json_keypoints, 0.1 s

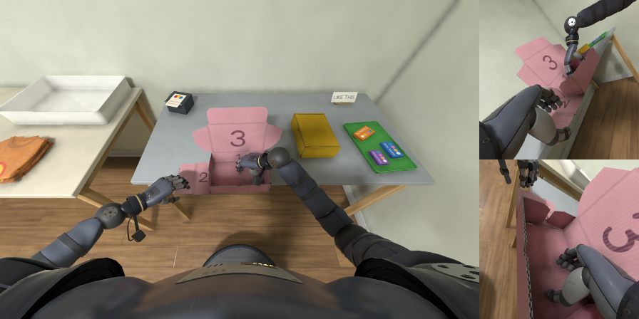R 472 -32 777, 1 1 -100, 58 81 1, 54, tips 15 12 124, 21 82 126, 4 81 125, -12 81 122, -27 82 110. L 374 227 804, 36 -34 -87, -59 64 -50, 46, tips 15 -17 124, 21 -78 126, 4 -78 125, -12 -78 122, -28 -79 109. Base. Head 0 55. Camera 119 0 1392, 58 0 -82, 0 -100 0
{"right": {"points": [471.0, -33.5, 897.2, 450.2, -62.4, 776.8, 493.4, -2.3, 777.7], "thumb": [14.6, 12.2, 124.0], "index": [20.6, 81.6, 125.7], "middle": [3.8, 80.8, 125.4], "ring": [-12.2, 80.8, 121.6], "little": [-27.5, 82.3, 109.5]}, "left": {"points": [329.9, 268.7, 908.2, 354.2, 248.4, 787.8, 393.0, 206.4, 820.9], "thumb": [15.2, -16.6, 124.1], "index": [21.1, -77.7, 125.6], "middle": [3.8, -77.8, 125.3], "ring": [-12.1, -77.8, 121.9], "little": [-27.7, -78.9, 109.2]}, "base": [0.0, 0.0, 0.000], "head": [0.000, 0.960]}

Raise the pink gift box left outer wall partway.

{"right": {"points": [471.3, -33.7, 885.3, 454.0, -57.4, 765.3, 488.1, -9.7, 765.3], "thumb": [15.1, 18.3, 123.6], "index": [21.3, 80.9, 125.3], "middle": [3.5, 81.3, 125.3], "ring": [-12.1, 81.0, 121.6], "little": [-27.5, 81.9, 109.5]}, "left": {"points": [326.2, 279.9, 875.8, 365.6, 249.1, 763.9, 396.9, 223.0, 793.3], "thumb": [15.6, -24.2, 123.5], "index": [21.1, -71.8, 125.0], "middle": [3.7, -74.2, 124.8], "ring": [-12.1, -76.4, 121.9], "little": [-27.6, -77.9, 109.2]}}
